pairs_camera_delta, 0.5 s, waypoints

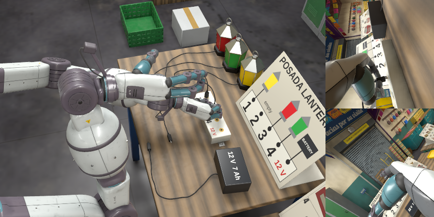R 34 -106 891, 58 -47 67, 81 45 -38, 119, tips 21 -14 152, 30 130 154, 6 130 154. L 214 -11 1443, 69 -20 70, -69 -47 55, 2, tips 24 -41 133, 27 -70 136, 9 -56 78. Base. Camera 1164, 1 -64 -76

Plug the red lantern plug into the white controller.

R: position x=+0 y=+0 z=+0 rotation rx=-0.2 ry=-0.2 rz=-0.7 thumb thumb_x=+0 thumb_y=+0 thumb_z=+0 index index_x=+0 index_y=+0 index_z=+0 | L: position x=+1 y=+5 z=+5 rotation rx=+0.1 ry=+0.4 rz=-0.4 grip=-1 thumb thumb_x=+1 thumb_y=-9 thumb_z=-3 index index_x=+2 index_y=+10 index_z=-5 middle middle_x=+0 middle_y=+0 middle_z=+0 | base forward=+0 left=+0 turn_left=+0.0
